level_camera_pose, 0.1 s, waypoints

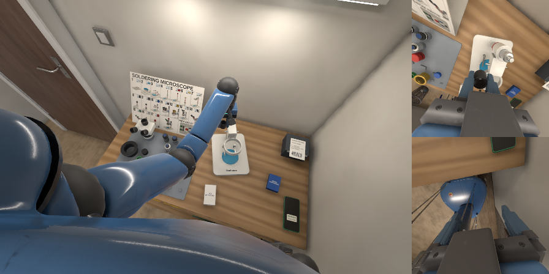R 244 794 -33, 2 100 5, 95 0 -30, 94. L 80 705 496, 0 100 -1, 100 0 2, 29. Base. Camera 941, 0 86 52, 100 0 0
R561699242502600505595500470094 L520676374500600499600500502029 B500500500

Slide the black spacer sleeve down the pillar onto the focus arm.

R561698242501600505595500470094 L530670385501600501600499498020
